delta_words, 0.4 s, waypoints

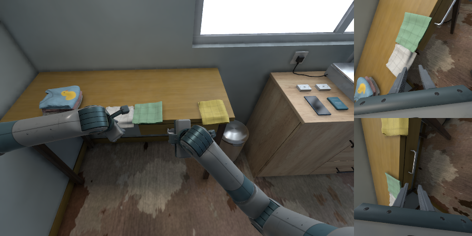R -22 606 425, -30 75 59, 3 62 -78, 33. L -256 598 468, -6 83 55, 63 46 -63, 40. Base. Head -3 49. Camera 1489, 0 75 66, 100 0 0

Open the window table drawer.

R right 16 down 27 away 19 tipaway 6 cw 4 tipright 5 L left 17 down 14 near 1 tipaway 13 cw 10 tipleft 12 open 4 B500500500
